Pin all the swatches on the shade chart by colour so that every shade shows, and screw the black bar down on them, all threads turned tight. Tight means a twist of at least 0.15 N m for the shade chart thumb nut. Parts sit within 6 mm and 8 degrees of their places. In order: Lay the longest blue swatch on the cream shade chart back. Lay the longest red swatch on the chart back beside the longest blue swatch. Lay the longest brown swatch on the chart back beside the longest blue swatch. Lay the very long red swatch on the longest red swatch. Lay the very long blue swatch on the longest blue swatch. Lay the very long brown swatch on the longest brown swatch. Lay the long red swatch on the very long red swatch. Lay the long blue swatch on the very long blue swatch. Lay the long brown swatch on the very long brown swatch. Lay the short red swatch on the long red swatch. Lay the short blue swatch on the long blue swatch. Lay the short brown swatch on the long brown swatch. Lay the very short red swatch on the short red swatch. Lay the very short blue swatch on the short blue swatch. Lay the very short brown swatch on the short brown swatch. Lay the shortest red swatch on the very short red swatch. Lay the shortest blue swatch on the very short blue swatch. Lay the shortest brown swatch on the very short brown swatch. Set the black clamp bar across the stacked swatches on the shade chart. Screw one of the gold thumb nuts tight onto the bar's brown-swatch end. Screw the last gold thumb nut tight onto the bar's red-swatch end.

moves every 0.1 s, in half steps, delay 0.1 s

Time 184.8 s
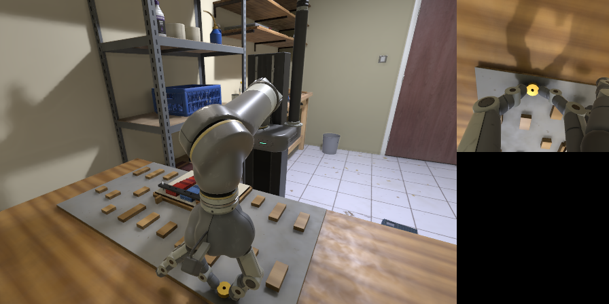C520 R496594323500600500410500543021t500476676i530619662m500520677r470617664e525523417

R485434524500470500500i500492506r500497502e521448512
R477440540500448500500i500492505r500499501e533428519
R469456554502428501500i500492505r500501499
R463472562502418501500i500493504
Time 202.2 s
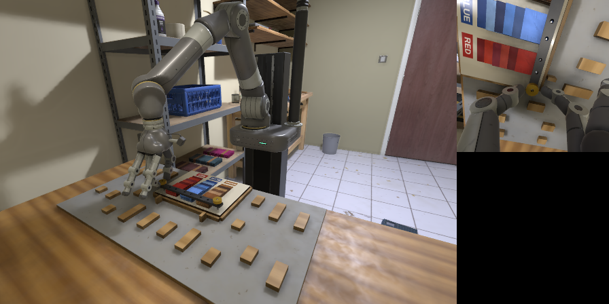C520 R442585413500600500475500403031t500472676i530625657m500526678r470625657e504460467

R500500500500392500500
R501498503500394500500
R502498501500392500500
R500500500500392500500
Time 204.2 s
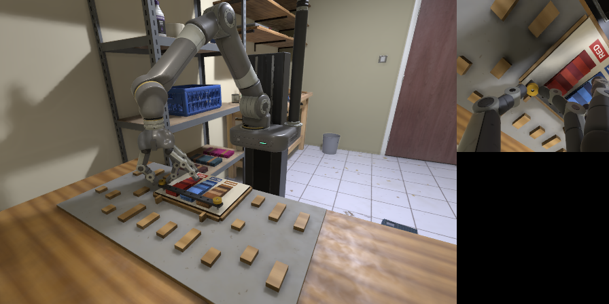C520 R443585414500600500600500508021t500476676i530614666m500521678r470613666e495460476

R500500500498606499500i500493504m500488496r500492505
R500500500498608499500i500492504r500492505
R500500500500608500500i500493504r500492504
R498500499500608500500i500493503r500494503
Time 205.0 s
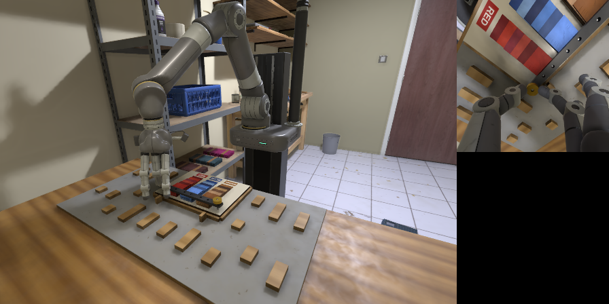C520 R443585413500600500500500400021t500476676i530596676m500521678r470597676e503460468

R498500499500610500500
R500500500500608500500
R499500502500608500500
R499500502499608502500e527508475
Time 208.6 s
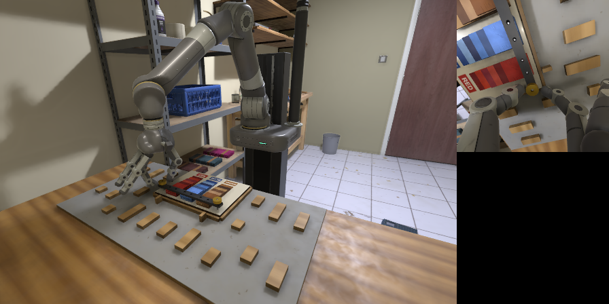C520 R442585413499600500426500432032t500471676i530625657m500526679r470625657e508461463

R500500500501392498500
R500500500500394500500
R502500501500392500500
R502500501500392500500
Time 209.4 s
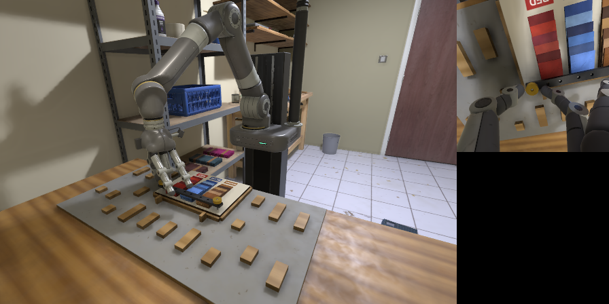C520 R443585413500600500574500433032t500471676i530625657m500526679r470625657e499460472

R499502502500394500500
R502502501502396501500
R502500501502398501500
R500500500501402498500t500504500m500495500
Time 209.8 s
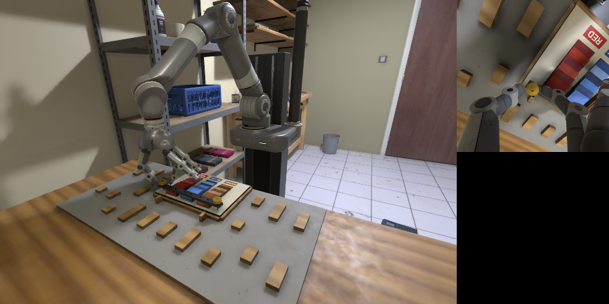C520 R443585414499600500600501508032t500471676i530625657m500526679r470625657e495460475

R500500500501436498500t500506500m500494500
R497500501500476500500m500494500
R500498500t500506500m500494500
Rt500502499m500495498
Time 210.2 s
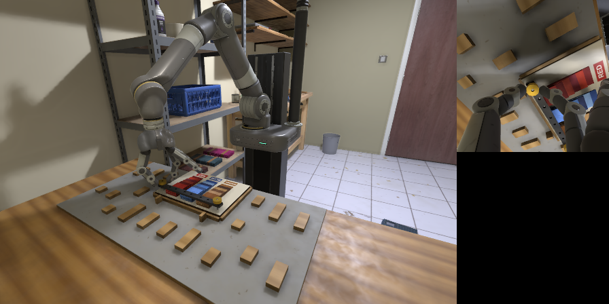C520 R443585414500600500589500546024t500475676i530625657m500522679r470625657e493460478

Rt500505498i500497502m500491496r500496503
Rt500508497i500493506m500487495r500493506
R500500500500506500500t500508497i500493506r500493506
R500500500500540500500t500509497i500492506m500487495r500492506
R501498498500580500500i500492506r500492506
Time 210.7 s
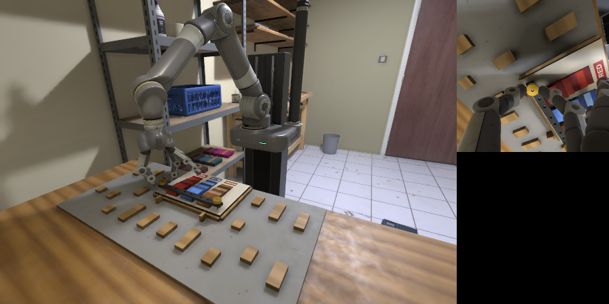C520 R443585414500600500590500544022t500476676i530619662m500521678r470619662e493460478

R501498498500602500500i500492506r500492506
R501500498500606500500i500492505r500492505
R501498498500608500500i500492505r500492505
R500498500499608502500i500492505r500492505
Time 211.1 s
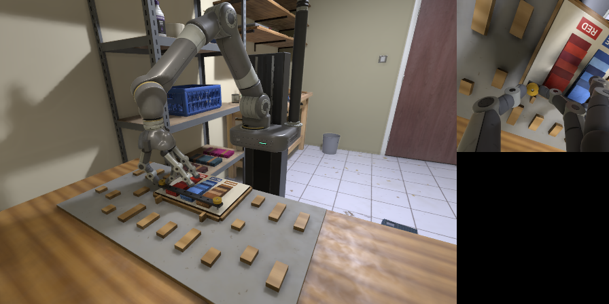C520 R443586414500600500597500475021t500476676i530610669m500521678r470610669e496460474

R500498500499608502500i500492504r500492505
R500498500500608500500
R498500499498608499500e521502477
R500498500498608499500i500495502r500499500
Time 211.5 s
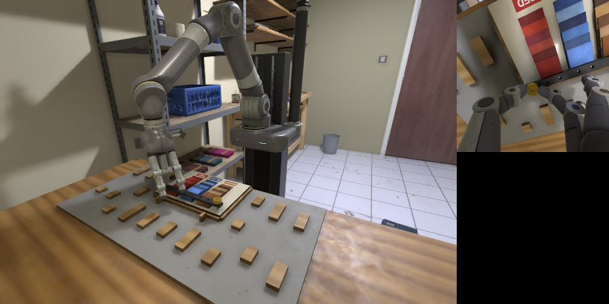C520 R443585413500600500547500412021t500476676i530600674m500521678r470600674e500460471

R500498500500608500500
R500500500500606500500
R500498500500606500500r500498501
R500498500500608500500
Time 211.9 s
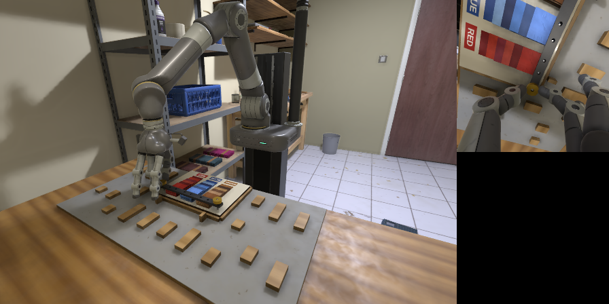C520 R442586413500600500467500406021t500476676i530595676m500521678r470599675e505460466

R500500500500608500500
R500498500500610500500
R499498502500612500500
R499500502499612502500e532512473
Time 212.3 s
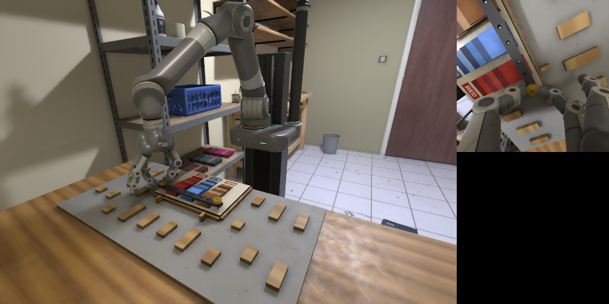C520 R442585413500600500408500461021t500476676i530595676m500521678r470597676e509462462

R502498501499612502500
R502498501500614500500
R500500500500614500500
R500500500500612500500
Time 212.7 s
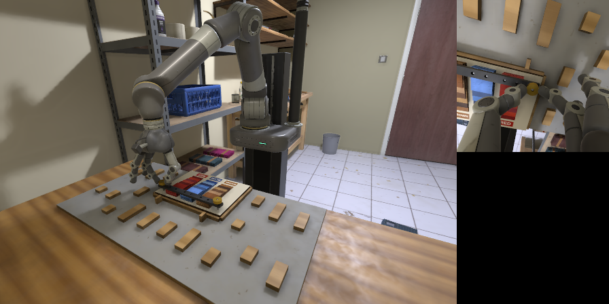C520 R442586414500600500411500545021t500476676i530595676m500521678r470597676e516465455

R501498503500600500500t500506498m500491497r500499500
R499498502500560500500t500502499m500497499r500499500
R500500500500520500500t500499500m500501500r500501500
Rt500498500m500502500r500501500
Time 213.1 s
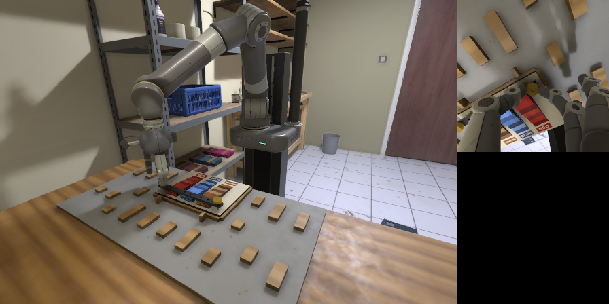C520 R442585414500600500460500592022t500476676i530595676m500521678r470596676e521468450

Rt500496500m500503500
Rt500496500m500503500
Rt500497500i500502499m500503500r500501499
Rt500499500i500515492r500514492
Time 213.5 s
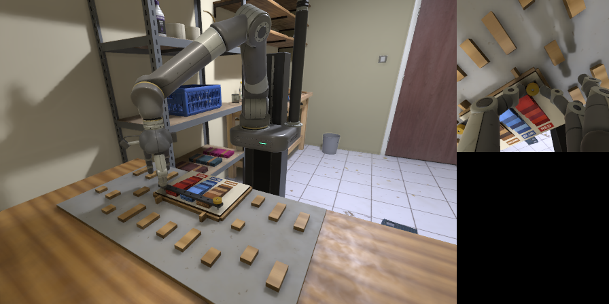C520 R442585414500600500461500592029t500472676i530595676m500524678r470597676e521468450

R500504500i500517491r500517490
R500506500t500506500i500526483m500494500r500524483
Rr500517487
Rm500494500
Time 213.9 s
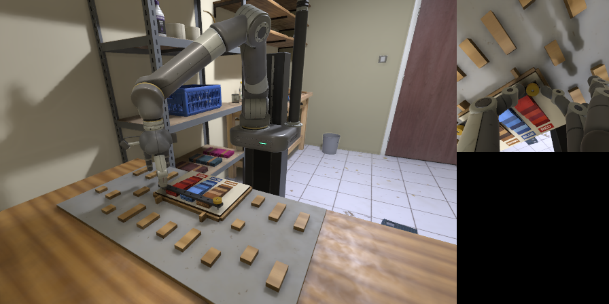C520 R442586414500600500461500592030t500472676i530613666m500525679r470614666e521469449

Rt500501499m500498499
Rt500505498i500500499m500491497r500499501
Rt500509496i500496503m500485494r500494505
R500500500500508500500t500512496i500492506m500481493r500491508
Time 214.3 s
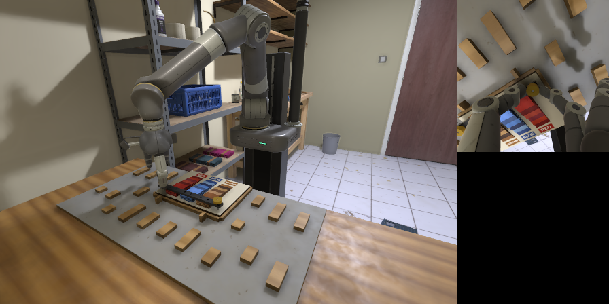C520 R442586414500600500461500592024t500475676i530623659m500522679r470625657e521469449

R502500501500546500500i500493506r500492507e521514479
R502500501500582500500i500495503r500492506
R502500501500596500500t500512496i500497502r500492506
R502500501500600500500i500497502r500494504
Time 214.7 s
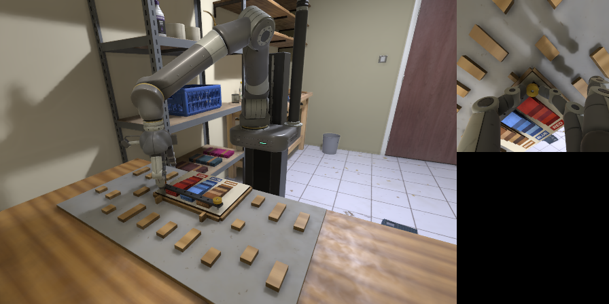C520 R442587414500600500493500600021t500476676i530611668m500520678r470615665e524472445

R502500501500600500500i500493504r500498501
R501498498500588500500i500495503
R500498500500552500500
R500500500500518500500i500496502
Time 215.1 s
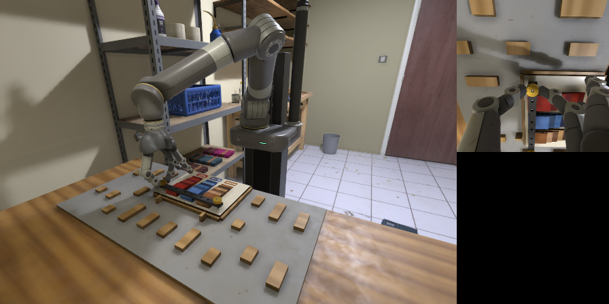C520 R443586414500600500562500579021t500476676i530605672m500520678r470604673e531480437

hold
hold
R500498500500516500500i500496502r500505497
R500498500500534500500
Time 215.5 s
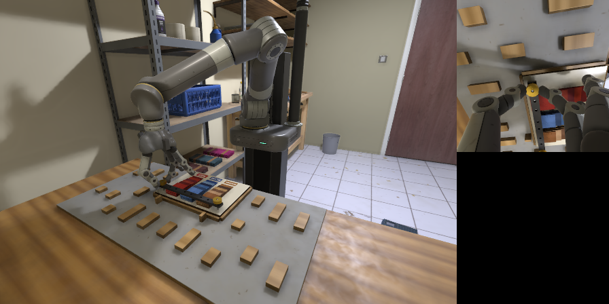C520 R443586414500600500568500574021t500476676i530601674m500521678r470603673e532481437

R500500500500534500500
R500500500500528500500i500497501
R500500500500516500500
Rt500510497i500498501m500485495
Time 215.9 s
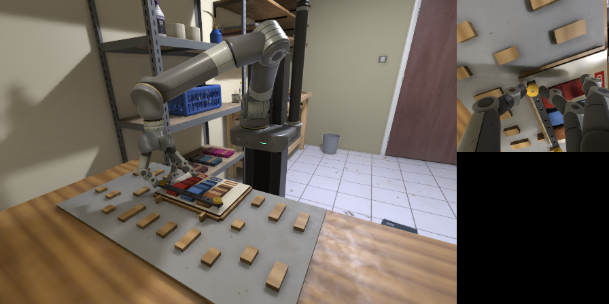C520 R443586414500600500583500556021t500476676i530598675m500520678r470608671e533484434

Rt500508497i500498501m500487495
Rt500510497m500485495
R499498502500504500500t500511496m500483493
R499498502500518500500
R500500500500532500500
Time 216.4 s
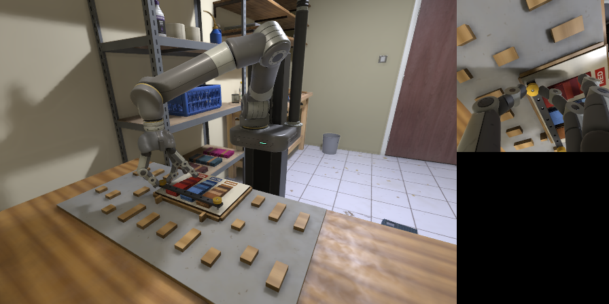C520 R443586414500600500585500553021t500476676i530595676m500520678r470608670e534484434

R500500500500534500500t500510497m500486495
R500500500500528500500t500506498i500499500m500491497r500499500
R500498500500516500500
Rt500507498m500489496
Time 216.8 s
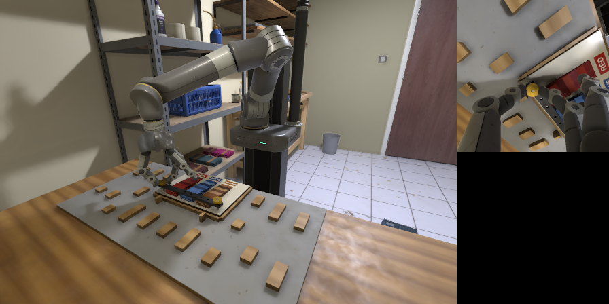C520 R443586414500600500594500533020t500477675i530594677m500520678r470607671e535488431

Rt500509497m500487495r500496502
Rt500510497i500501500m500485494r500494503
Rt500508498m500488496r500496502
Rt500502499i500499500m500496499r500501499
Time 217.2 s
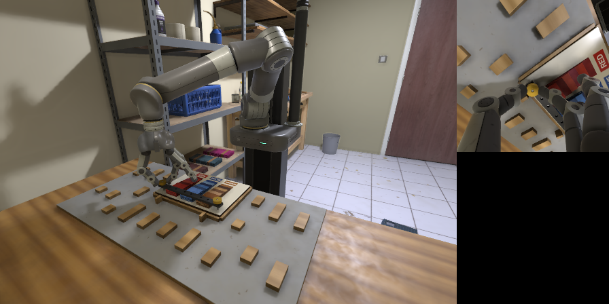C520 R443586414500600500595500531020t500477675i530595676m500520678r470602673e535488431

Rt500499500i500499500m500501500r500505498
Rt500498500m500502500
Rt500497500m500503500
Rt500496500m500503500
Rr500502498
Rt500499500i500514493m500503500r500505496
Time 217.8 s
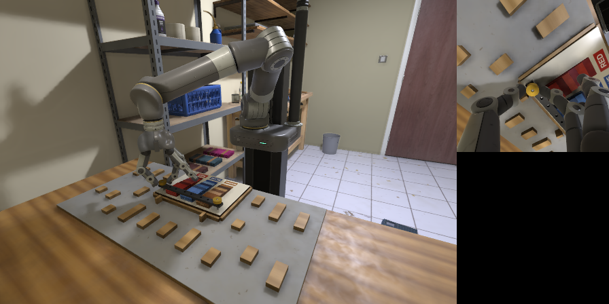C520 R443586414500600500595500531026t500473676i530594677m500523678r470607671e535488431

Ri500520489r500507495
Rt500499500i500522487r500512491
Ri500518488r500512490
Ri500512491r500510492
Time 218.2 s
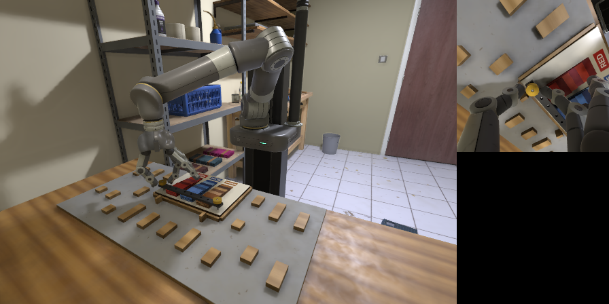C520 R443586414500600500595500531031t500472676i530612667m500526678r470614666e535488431

Ri500507494r500506495
R500500500500494500500
R500500500500454500500
R499500502500412500500r500502498
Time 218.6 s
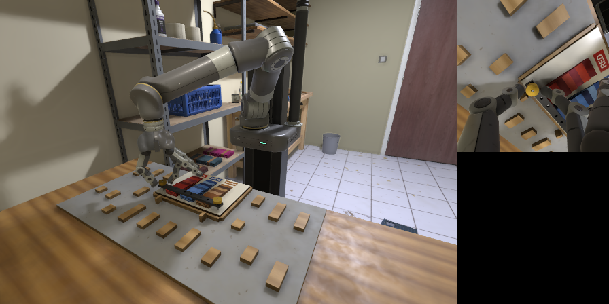C520 R443586414500600500595500533032t500471676i530623658m500526678r470623658e535488431

R499498502499396502500i500501499
R499498502500392500500
R500500500500392500500
R498500499500392500500
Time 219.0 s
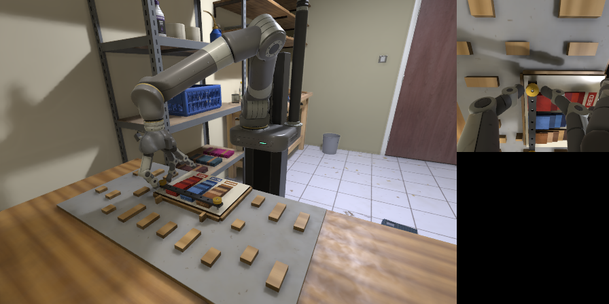C520 R443586414500600500548500588032t500471676i530624657m500526678r470622659e530478439

R500498500500392500500
R500498500500400500500
R500500500500438500500
R500500500t500504500m500496500r500502498
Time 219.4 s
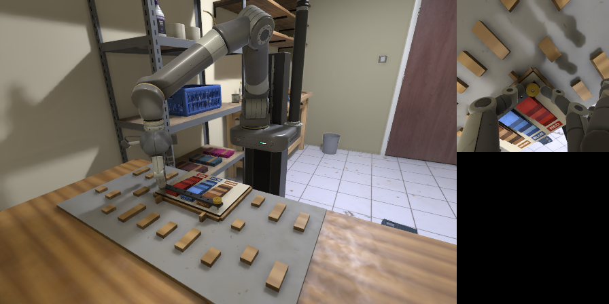C520 R443586414500600500469500595032t500471676i530625657m500526678r470622659e522469448

Rt500505500m500495500
Rm500495500
Rt500505500m500495500
R500500500500500500500t500505500m500499500
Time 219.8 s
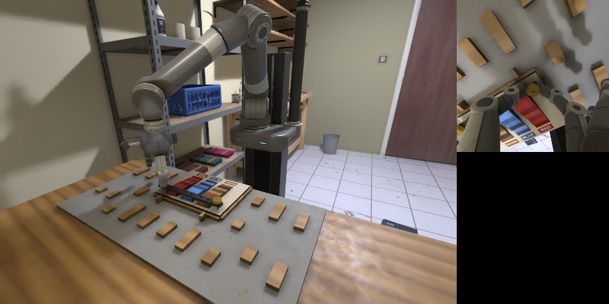C520 R442586414500600500461500592024t500475676i530625657m500522678r470622660e521469449

Rt500502499m500495498
Rt500507497i500495505m500487495r500500499
Rt500507497i500493506m500485495r500495504
R500500500500504500500i500493506m500488496r500492506
R500498500500528500500t500508497i500492506m500486495r500493505
